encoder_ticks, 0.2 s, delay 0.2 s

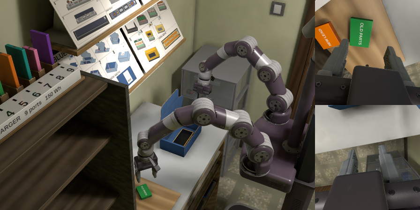R joints 8 30 13 95 18 44 -110, 480 -200 118, 1 21 -98, 100 -2 0, 40. L joints 27 38 17 76 0 50 -68, 485 409 106, 0 0 -100, -65 -76 0, 66. Torso joints 666. Base. Camera -89 1360 1347, 38 -70 -60, -88 -47 -1
2139,2392,2199,3129,2249,2549,801,40,2360,2477,2240,2907,2050,2612,1276,66,666,0,0,2048

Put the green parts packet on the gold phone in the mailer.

2138,2392,2199,3129,2248,2549,802,40,2382,2509,2227,2869,2041,2628,1290,66,666,0,0,2048
